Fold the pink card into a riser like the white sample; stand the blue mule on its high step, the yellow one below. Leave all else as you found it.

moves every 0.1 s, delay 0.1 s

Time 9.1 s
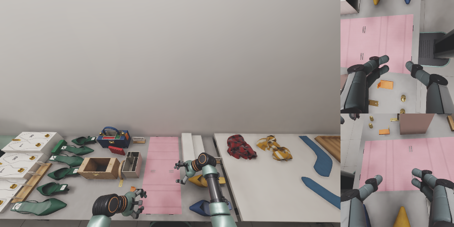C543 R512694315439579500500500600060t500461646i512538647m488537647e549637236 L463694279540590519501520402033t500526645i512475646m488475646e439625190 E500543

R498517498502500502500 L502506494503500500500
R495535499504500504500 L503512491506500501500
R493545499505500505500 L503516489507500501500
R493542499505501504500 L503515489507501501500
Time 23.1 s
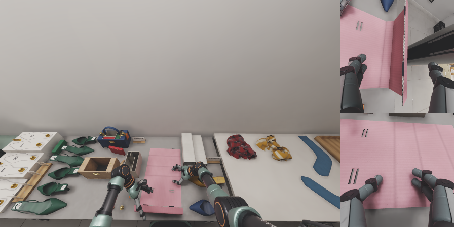C543 R508728326430571509503490599060t500461645i512538647m488538647e554632264 L468702281555574460497454411126t500574646i512429647m488427646e437637228 E500543

L511509504519501501500i500498500
L512510504519500501500
L512510506519500501500
L512509509518500502500
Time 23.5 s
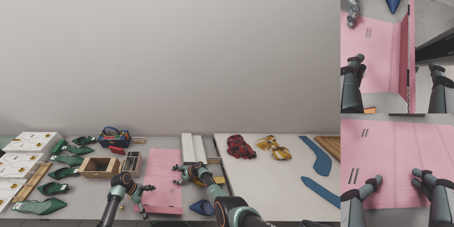C543 R508728326430571509503490599060t500461645i512538647m488538647e554632264 L473706282554583483497482402126t500575645i512425646m488426646e443635216 E500543

Rt500501501 L511506521513500502500
L510503535507500501500
L507505547500500500500
L504510549494500500500
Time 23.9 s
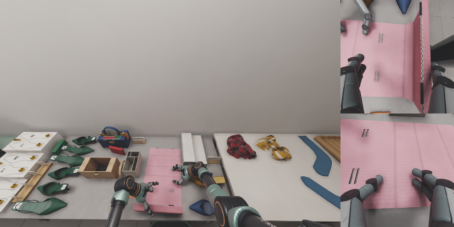C543 R508728326430571509503490599059t500462645i512538647m488539647e554632264 L477708293552585496496498400126t500576645i512426647m488426646e447636223 E500543

L502517544491500500500
Rt500500501 L501523536489500501500
L501527530489500501500t500498501
L500528525492500501500
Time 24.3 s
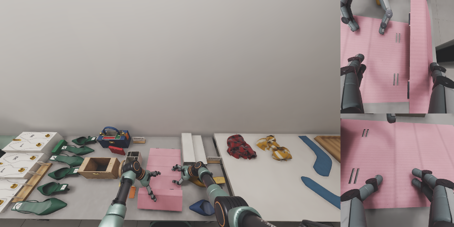C543 R508728325430571509503490599060t500461646i512538647m488538647e554632264 L478716308552584484496484401126t500577645i512426647m488426646e446636248 E500543

L500528519495500501500
Rm500503500 L500519511497500501500t500496502
L500509504499500500500t500495502
Lt500494502
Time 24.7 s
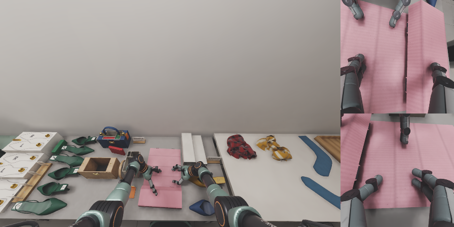C543 R508728325430571509502490600060t500461646i512538647m488538647e554632264 L478724315551583479496477403126t500578644i512426647m488429647e445633261 E500543

Lt500494502m500497499
Rt500499500 Lt500495502m500497499
Rm500502501 Lt500495502m500496499
Rt500498500i500502500m500503501
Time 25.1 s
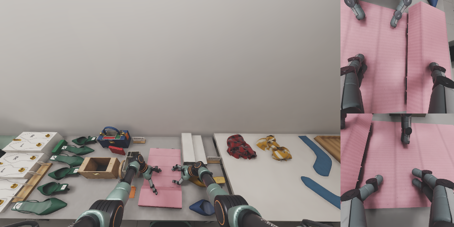C543 R508728326430571508502491600060t500461646i512538647m488539646e554632265 L478724315552583480496479402126t500576645i512426647m488428647e445633260 E500543

R502503496t500488500i500510500m500513501
R502492496t500477499i500518500m500525499 Lm500495499
R505480494500500497500t500465497i500525500m500531497
R509470491500501496500t500468497i500527500m500527498 L500505497m500492497
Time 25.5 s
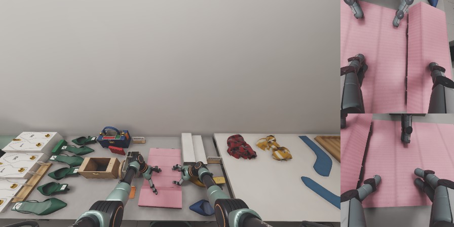C543 R508726324431572509502490599088t500447645i512550647m488554647e553634255 L478723314552583480496479402126t500575645i512426647m488430648e445633258 E500543

R514471484499501494500t500483500i500516500m500512501 Lm500490496
R515474480498501493500t500496502i500510499m500505501 Lt500496502
R511481474498501495500t500501502i500504500m500500501 Lm500490496
R503490469498501498500 Lm500489495
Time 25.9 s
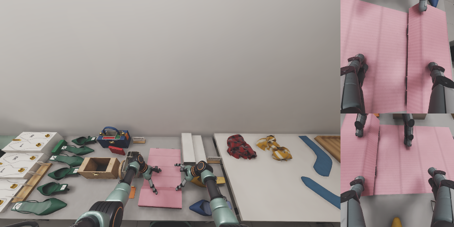C543 R514715318438578509503491600126t500424645i512571647m488573646e553637239 L478724315552583480496479402126t500574646i512426647m488430648e445633259 E500543

R497497465497500500500
R494499465 Lt500498501m500488495
R494501464498500500500 Lm500488495
R496504464 Lm500487494
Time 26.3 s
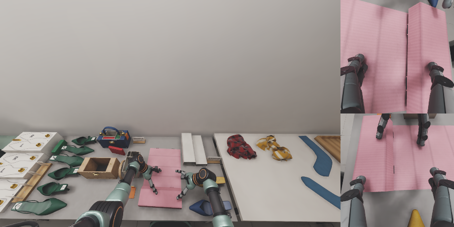C543 R513713304439579507504494600126t500425646i512574647m488574646e551636225 L478724315552583480496479402126t500574646i512426647m488428647e445633259 E500543

R498510470
R499516476 Lt500499500
R499522485
R500526493 Lm500496498
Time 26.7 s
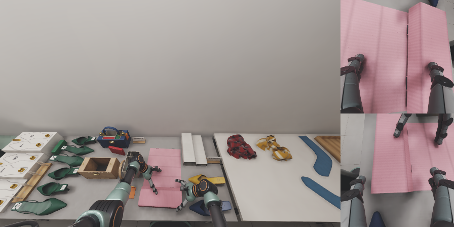C543 R512718292439579506504495600126t500425646i512574647m488574646e550635218 L478724315551583480496479402126t500574646i512426647m488421644e445633260 E500543

R500520499 Lm500498499
R501510501 Lm500499500
Lm500500501
Lm500501501
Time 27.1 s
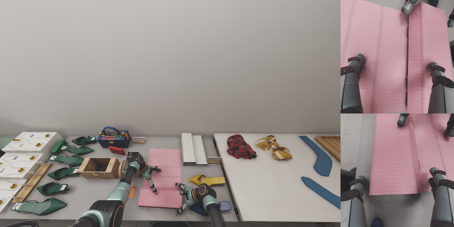C543 R512724291439579506504495600126t500425646i512574647m488574646e551636220 L478724315551583480496479402126t500575645i512426647m488421644e445633259 E500543

Lm500502501
Lm500503501
Lm500504502
R499501500 Lm500504502
Lm500505502
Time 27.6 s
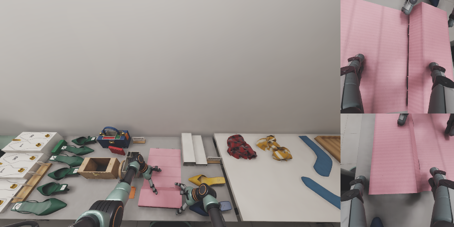C543 R512725291439579506504495600126t500425646i512574647m488574646e551636220 L478724315551583480496479402126t500575645i512426647m488422645e445633259 E500543

Lm500506502
hold
Lm500507502
Rt500505500i500495500m500495500 Lm500508503
Rt500512500i500488500m500488500
R500500500499500500500m500488500 Lm500509503
